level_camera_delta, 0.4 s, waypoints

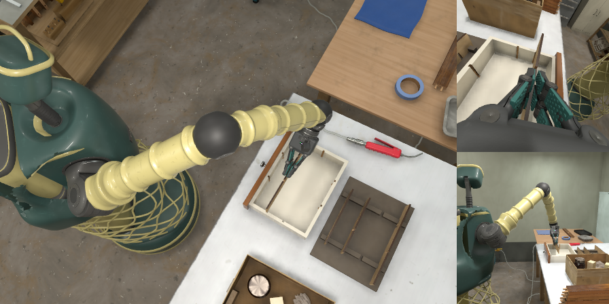R 75 1336 394, -43 60 -67, -85 0 53, 5. Base. Camera 2260, -10 94 33, 99 11 0

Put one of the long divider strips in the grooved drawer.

R502511503501501499495 B500500500
